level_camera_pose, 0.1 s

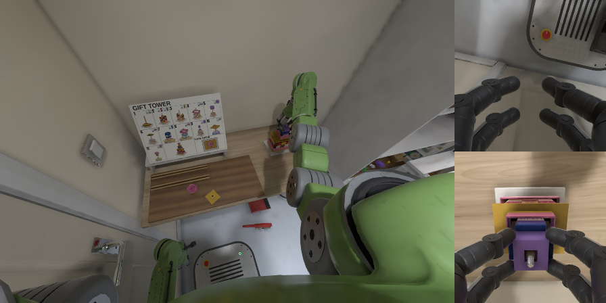R 325 591 610, 0 100 -1, -97 0 -25, 29, tips 19 -21 147, 18 23 147, -18 23 146, -18 -22 146. L -225 931 38, 0 100 0, 43 0 -90, 21, tips 18 18 146, 18 -18 147, -18 -18 147, -18 18 147. Base. Head -14 53. Camera 1622, 0 80 60, 100 0 0
R581648402500600499403500475029t500500500i500500500m500500500r500500500 L444733260500600500543500410021t500500500i500500500m500500500r500500500 B500500500 E500500

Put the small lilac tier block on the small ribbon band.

R581649402500600500403500475014t500513496i500482494m500484495r500516494
